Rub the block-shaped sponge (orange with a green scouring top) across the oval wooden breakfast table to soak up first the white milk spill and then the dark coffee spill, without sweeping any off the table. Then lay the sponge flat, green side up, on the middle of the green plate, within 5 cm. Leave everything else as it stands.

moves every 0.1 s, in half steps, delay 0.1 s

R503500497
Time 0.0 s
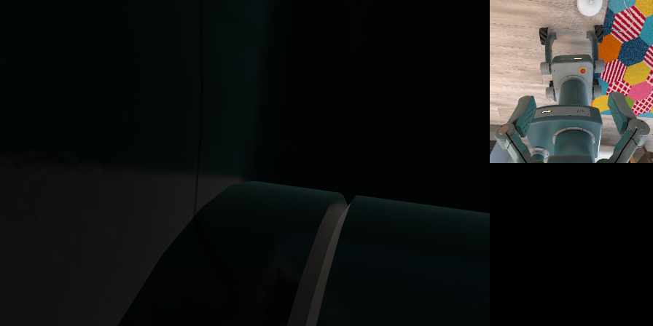C516 R539516352500600500596500473070

B500502499
B502507497
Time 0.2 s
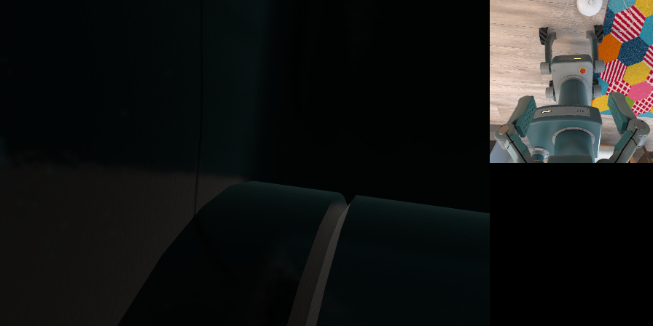C516 R539516352500600500596500473070

B503515495
B505523492
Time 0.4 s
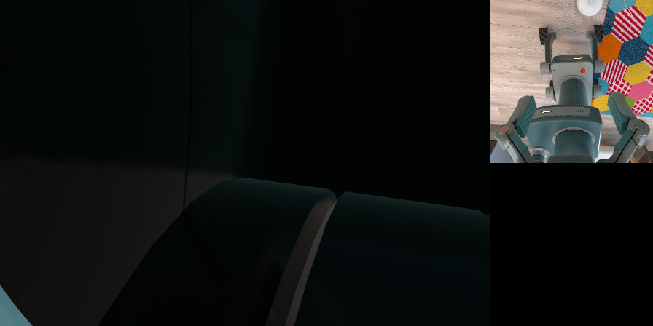C516 R539517353500600500596500472070

R496498499 B507530489
B508537486
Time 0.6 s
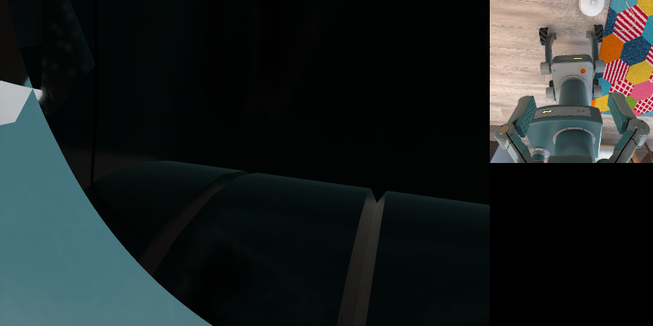C516 R535516355500600500596500471070

B509542485
B510546483
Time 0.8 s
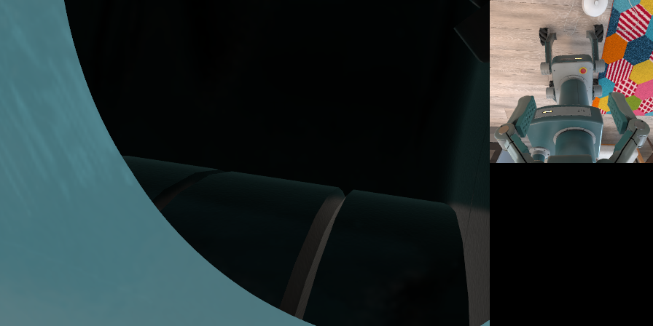C516 R529516358500600501595500469070

B513553479
B514558477
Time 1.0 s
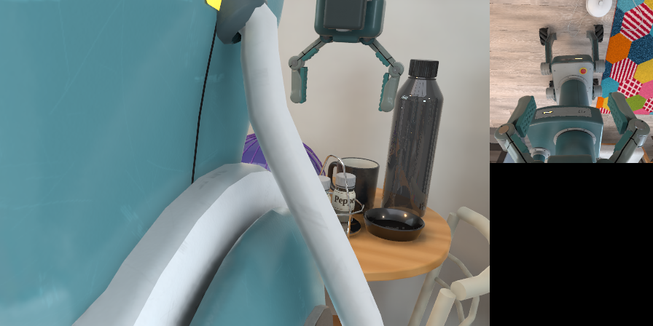C516 R523517363500600501594501466070

B515562476
B515565475
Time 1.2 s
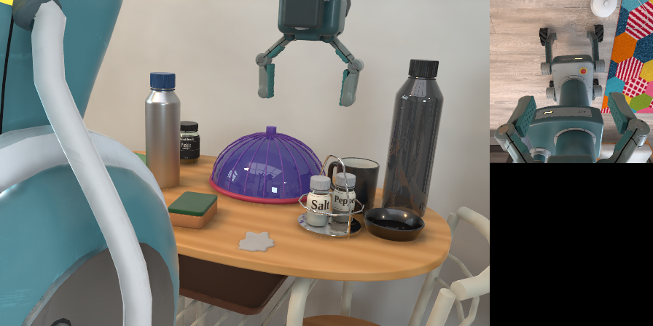C516 R515517369500600500593500463070

B516567474
B516568474
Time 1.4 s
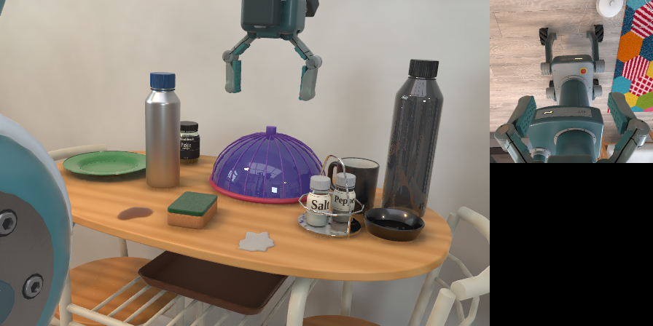C516 R506517376500600500591500459070

B516569474
B516569474
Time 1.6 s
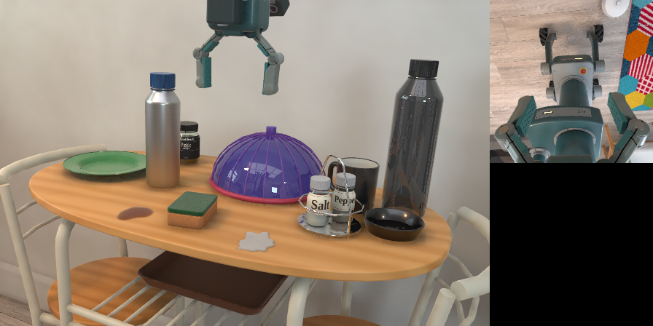C516 R497517384500600500590500456070

B517568474
B516567474
